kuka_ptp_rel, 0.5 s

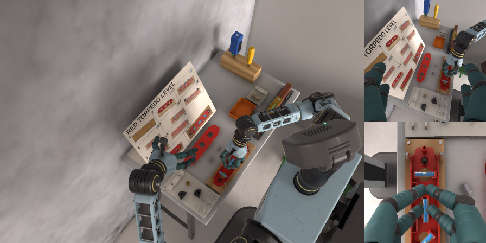R joints 10 50 -46 125 53 -74 54, 314 -111 849, -1 37 -93, 100 0 -1, 0, tips 19 -5 130, 19 8 130, -19 11 132, -19 -10 131. L joints 40 37 -17 122 -91 90 -103, 435 82 1181, 17 -76 -63, -96 -28 9, 112, tips 19 66 131, 19 -66 131, -19 -66 131, -19 66 131. Torso joints 769. Base. Camera 114 412 2204, 31 -37 -88, -80 -60 -3

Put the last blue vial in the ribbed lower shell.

R: PTP_REL {A1 -2.80, A2 2.54, A3 1.55, A4 -1.49, A5 4.43, A6 7.37, A7 -4.08}
L: PTP_REL {A1 -0.05, A2 0.00, A3 -0.01, A4 -0.01, A5 -0.02, A6 -0.02, A7 -0.04}
